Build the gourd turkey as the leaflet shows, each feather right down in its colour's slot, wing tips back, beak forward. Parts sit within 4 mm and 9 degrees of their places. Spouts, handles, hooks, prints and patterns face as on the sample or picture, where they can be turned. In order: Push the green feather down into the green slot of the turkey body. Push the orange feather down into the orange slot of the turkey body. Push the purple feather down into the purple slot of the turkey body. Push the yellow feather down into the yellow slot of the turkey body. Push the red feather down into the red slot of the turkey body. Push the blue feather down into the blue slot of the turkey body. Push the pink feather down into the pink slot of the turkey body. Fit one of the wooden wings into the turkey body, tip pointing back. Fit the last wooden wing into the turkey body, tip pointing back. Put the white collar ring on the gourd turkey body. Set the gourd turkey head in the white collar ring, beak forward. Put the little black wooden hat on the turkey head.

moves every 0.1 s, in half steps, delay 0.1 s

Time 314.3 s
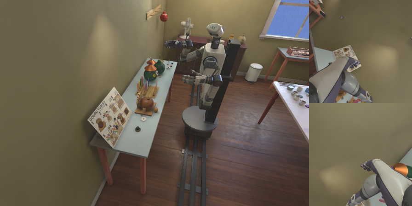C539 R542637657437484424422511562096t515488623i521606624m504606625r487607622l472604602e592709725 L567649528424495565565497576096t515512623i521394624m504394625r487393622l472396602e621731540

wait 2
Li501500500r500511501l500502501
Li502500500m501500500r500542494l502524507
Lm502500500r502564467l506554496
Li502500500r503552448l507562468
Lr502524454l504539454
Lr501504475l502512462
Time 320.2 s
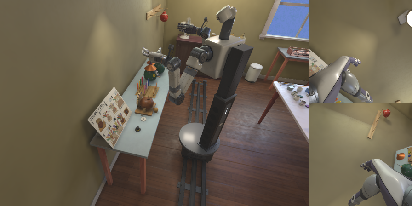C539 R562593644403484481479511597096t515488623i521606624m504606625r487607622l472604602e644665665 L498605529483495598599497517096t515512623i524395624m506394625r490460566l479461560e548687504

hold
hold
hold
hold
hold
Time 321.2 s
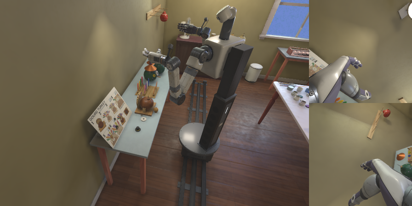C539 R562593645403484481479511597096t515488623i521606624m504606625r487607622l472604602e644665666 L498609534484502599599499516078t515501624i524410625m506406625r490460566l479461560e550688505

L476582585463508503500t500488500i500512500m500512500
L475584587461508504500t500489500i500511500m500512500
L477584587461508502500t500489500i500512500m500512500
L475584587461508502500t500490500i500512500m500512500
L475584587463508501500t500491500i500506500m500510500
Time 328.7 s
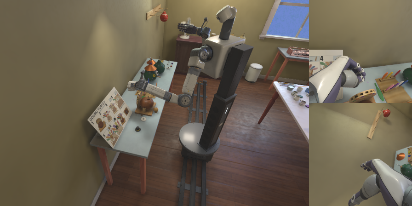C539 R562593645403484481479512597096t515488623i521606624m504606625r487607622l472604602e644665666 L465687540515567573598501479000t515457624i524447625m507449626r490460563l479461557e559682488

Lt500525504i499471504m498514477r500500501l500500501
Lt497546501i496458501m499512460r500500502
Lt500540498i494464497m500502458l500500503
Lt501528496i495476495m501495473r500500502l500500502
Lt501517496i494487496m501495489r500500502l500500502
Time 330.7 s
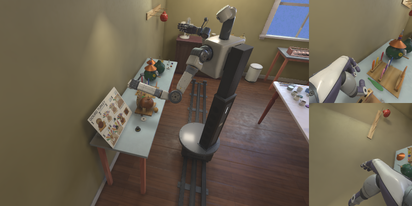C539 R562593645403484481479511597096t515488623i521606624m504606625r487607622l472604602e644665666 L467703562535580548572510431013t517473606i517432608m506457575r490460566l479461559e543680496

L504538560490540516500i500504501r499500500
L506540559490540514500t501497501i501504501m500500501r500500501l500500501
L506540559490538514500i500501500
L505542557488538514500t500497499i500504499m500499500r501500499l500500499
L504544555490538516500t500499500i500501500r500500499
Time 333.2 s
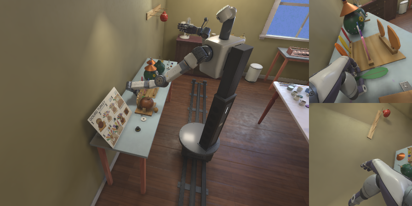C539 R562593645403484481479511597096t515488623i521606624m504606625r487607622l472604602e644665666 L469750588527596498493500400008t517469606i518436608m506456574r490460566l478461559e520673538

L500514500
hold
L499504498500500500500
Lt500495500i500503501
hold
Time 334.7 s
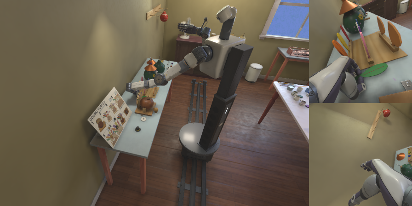C539 R562593645403484481479511597096t515488623i521606624m504606625r487607622l472604602e644665666 L468753589526596499493500400000t518465605i519443607m507456572r490460564l479461557e519672541

L500482500i500503499m500500497r500500497l500499498
L502480499t500499500i500502500m500500497
L500480500i500502499m500500497r500499498
L500482500m500500499
L500482500t500497499
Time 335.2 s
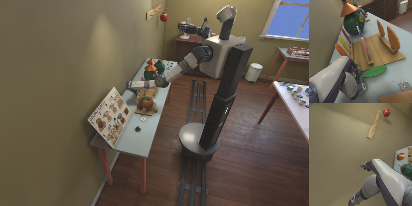C539 R562593645403484481479511597096t515488623i521606624m504606625r487607622l472604602e644665666 L469749588526596498493500400000t518465606i519444608m507456568r490460561l479460554e520674537

L500482500
L500482500
L500484500
L500484500
hold
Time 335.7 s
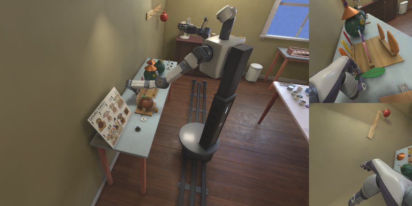C539 R562593645403484481479511597096t515488623i521606624m504606625r487607622l472604602e644665666 L469745588526596498493500400000t518465606i519444607m507456568r490459560l479460554e521674534

hold
hold
L500488500
L500478500
L500470500
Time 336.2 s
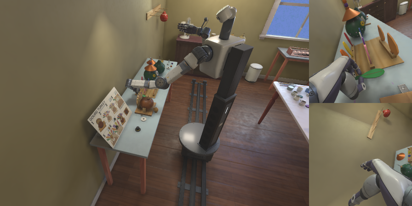C539 R562593645403484481479511597096t515488623i521606624m504606625r487607622l472604602e644665666 L469742589526596498493500400000t518465606i519444608m507456568r490459560l479460554e521674533

L500470500
L500468500
L500468500
L500470500
L500468500
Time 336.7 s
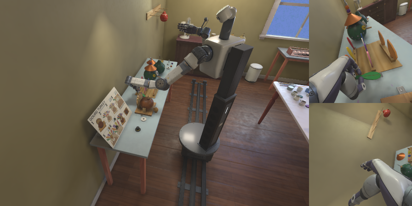C539 R562593645403484481479511597096t515488623i521606624m504606625r487607622l472604602e644665666 L469735588526596498493500400000t518465606i519444608m507456568r490459560l479460554e521674529

L500462500
L500456500
L500452500
L500450500
L500452500
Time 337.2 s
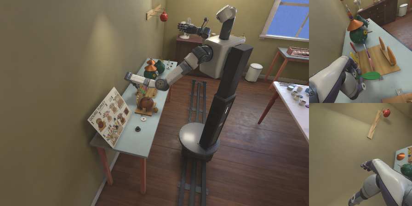C539 R562593645403484481479511597096t515488623i521606624m504606625r487607622l472604602e644665666 L469725589526596498494500400000t518465606i519444608m507456568r490459560l479460554e521673526

L500458500
L500474500
hold
hold
L498500501
hold
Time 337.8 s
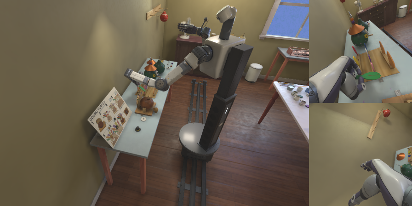C539 R562593645403484481479511597096t515488623i521606624m504606625r487607622l472604602e644665666 L469718588526596498493500400000t518465606i519444608m507456568r490459560l479460554e520672523

hold
Ri501500500r500492501l500499501
Ri502500500m501500500r500462496l502480507
Rm502500500r502437471l505448499
Ri502500500m502500500r502445450l507437472
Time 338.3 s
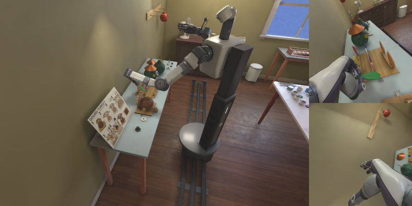C539 R562593645403484481479511597096t515488623i522605624m504606625r487582621l473593607e644665666 L469718589527596498493500400000t518465606i519444608m507456568r490459560l479460554e520672524

Rr502472451l505457452
Rr501495472
Rl501500483
Rr500501497l501500498
R497504499t500511501i500485501m500488500r500500498l500500497 L500494500
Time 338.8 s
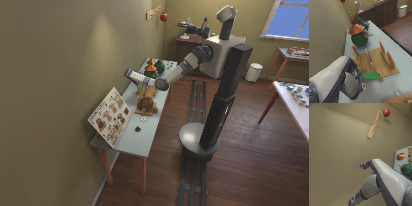C539 R562593645403484481479511597096t515488623i524605624m506606625r490540568l478539562e644665666 L469718589526596498493500400000t518465606i519444608m507456568r490459560l479460554e520672524

R492514494502498499500t500512501 L500482500
R486524488502494499500t500513501i500487500m500488500 L500468500
R483530484502492499500t500512500i500490500m500488500 L500462500
R480534483502492499500t500513500i500488500m500488500 L502460499
R478538482504492499500t500512500i500488500m500488500 L500462500502500499500
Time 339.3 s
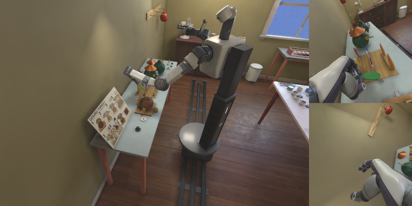C539 R560596643404484478476511597073t515502624i524588625m506592625r490540566l478539560e645668664 L469713589526596498493500400000t518465606i519444608m507456568r490459560l479460554e519671523

R475542479504492499500t500511500i500489500m500488500e519520488 L501458497510500497500
R474546477506490498500t500511500i500488500m500488500e522520489 L503452497522498495500
R471550473503488497500t500510500i500488500m500488500e521522487 L510448493532498494500
R471552473503488497500t500509500i500494500m500489500e518526484 L517452493538498495500
R468554472504488499500t500508500i500496500m500495500e517522482 L520454492540498494500
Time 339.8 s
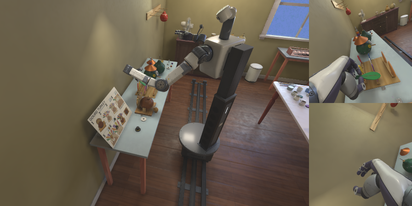C539 R554607637405486470469508595036t515520624i524569626m506572626r490540566l478539560e650674661 L469703588528595510494512401000t518465606i519444608m507456568r490459560l479460554e520671519

R466556473506488498500t500503500m500496500 L523458493542498493500
R464558471506488498500m500499500 L527460492542498493500
R466558471506488498500t500504499i499497499m500496499r500500499 L527462494542498493500
R465560469505486496500t500502500i500500499m501500500r501500500 L527462492540498494500
R465560469505486496500i500501500r501500500e511512488 L527462492540498494500
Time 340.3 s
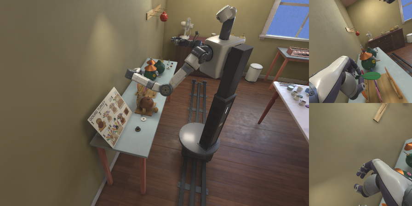C539 R545621629409489460459504591022t515528624i523564625m506564625r490540566l478539560e653679656 L476691588532584544498547412000t518465606i519444608m507456568r490459560l479460554e528678515

R463560469506486498500m500501500r500500501e507510489 L527462494540498494500
R463562469506488498500r499500500e505510488 L527462494542498493500
R463560469506488498500 L527464494542500493500
R465558469505486496500 L527464494542500493500
R466556471505486496500 L528464496540498494500
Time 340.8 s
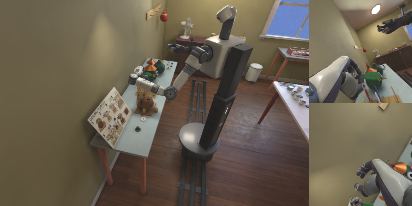C539 R538634622413493451451501587022t515528625i524566625m506565625r490540566l478539560e655682653 L482682587534566567501571430000t518465606i519444608m507456568r490459560l479460554e538685516

R466554473504488499500 L528464496540498494500
R468554472504488499500 L528464496540498494500
R469552474504488499500e491504490 L527464494542498495500
R471548475505490496500e489498497 L528464496542498495500
R472544477503492497500e488500495 L529466497542498493500
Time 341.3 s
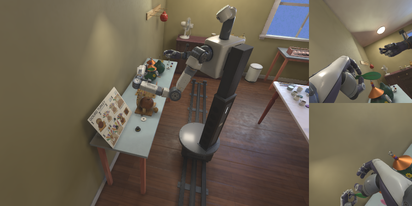C539 R529649614420496441441499581022t515528624i524566625m506565625r490540566l478539559e653684649 L489671586534535587506592461000t518465606i519444608m507456568r490459560l479460554e547692523

R475540480504492499500 L529466497540500494500
R478538482504492499500 L527464498540500494500e536518535
R480534483504492499500 L525468499536500495500
R483528484504494499500 L518476499530498495500
R488520489502496499500 L512484498520498496500
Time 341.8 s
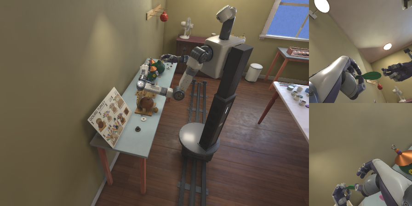C539 R524658609424499436436497576022t515528624i524566625m506565625r490540566l478539559e651685648 L495662586534505594510599491000t518465606i519444608m507456568r490459560l479460554e556696531

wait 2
R500500500
hold
R497500499
R490500488499502498500
R480500477497506499500
